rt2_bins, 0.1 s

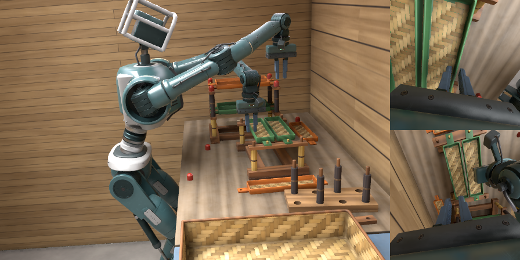R 569 -48 1151, 0 0 -100, -100 -6 0, 18. L 441 -81 947, 0 0 -100, -100 -6 0, 18. Base. Camera 272 -1648 1478, -4 95 -31, 100 1 -8

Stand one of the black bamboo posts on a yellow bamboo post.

0 128 127 128 128 128 126 149 128 128 129 128 128 128 213 128 128 128
